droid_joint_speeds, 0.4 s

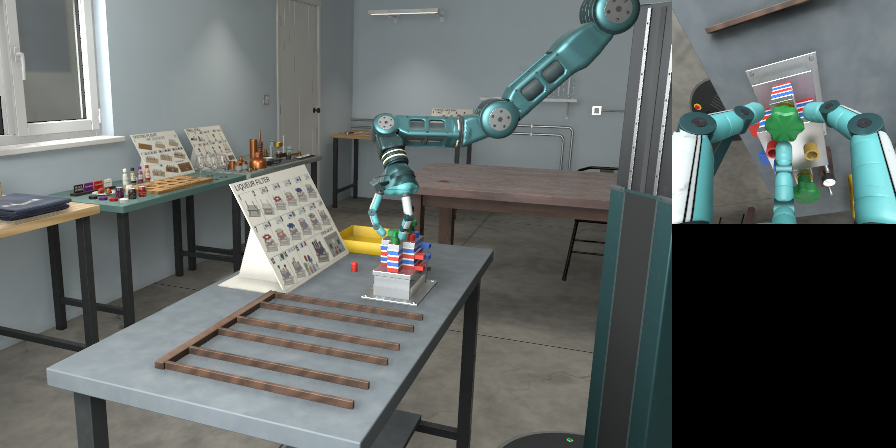R joints 16 39 52 38 -106 72, 554 -69 968, 0 0 -100, 13 -99 0, 44, tips 0 -31 152, 26 15 152, -26 15 152. Torso joints 840. Base. Camera 1077 1317 1316, -25 -94 -22, -97 26 1

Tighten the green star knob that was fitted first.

[0.00, 0.00, 0.00, 0.00, 0.00, 0.00, 0.83, 0.000, 0.031, -0.001, -0.024, -0.014, 0.001, 0.028, -0.016, 0.000, 0.000, 0.000, 0.000, 0.000]
